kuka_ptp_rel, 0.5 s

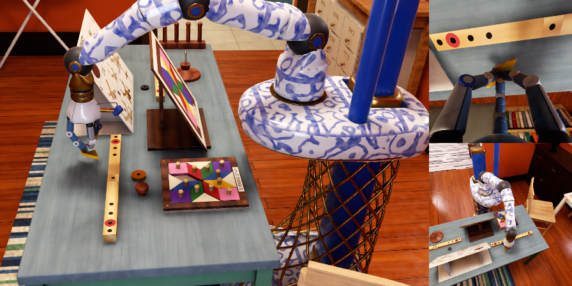R joints -15 65 -21 66 23 53 -63, 637 41 67, 1 -2 -100, 59 81 -1, 7, tips 0 -12 146, 9 5 146, -11 6 145. Torso joints 569. Base. Camera 454 1240 834, -12 -84 -54, -99 11 4

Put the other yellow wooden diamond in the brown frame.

PTP_REL {A1 -7.97, A2 -17.67, A3 4.15, A4 34.15, A5 -2.22, A6 -17.64, A7 -7.73}
GRIP(0.0)
